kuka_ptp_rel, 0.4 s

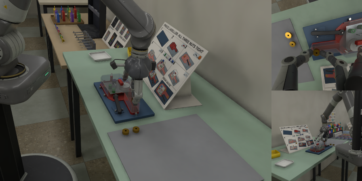R joints -3 20 1 111 -15 57 -116, 553 32 947, 0 0 -100, -25 97 0, 19, tips 0 -24 175, 30 126 156, 0 19 177, -30 126 156. Torso joints 719. Base. Camera 608 -770 1450, -6 86 -51, 99 12 9

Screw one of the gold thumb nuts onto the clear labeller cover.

PTP_REL {A1 -6.49, A2 0.27, A3 -7.68, A4 -0.21, A5 3.65, A6 0.03, A7 41.21}
GRIP(5.0)
